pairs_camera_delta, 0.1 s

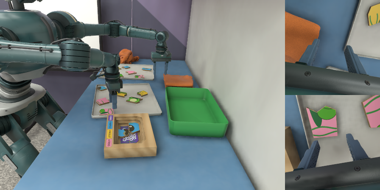R -140 39 994, -3 91 41, -32 -40 86, 58. L 104 -133 1241, -3 91 41, -99 2 -10, 55. Base. Camera 498, 3 -91 -42

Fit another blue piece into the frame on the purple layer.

R: position x=+0 y=+1 z=+1 rotation rx=+0.1 ry=+0.0 rz=-0.1 | L: position x=+12 y=-7 z=+44 rotation rx=+0.5 ry=-7.4 rz=-3.4 | base forward=+0 left=+0 turn_left=+0.0
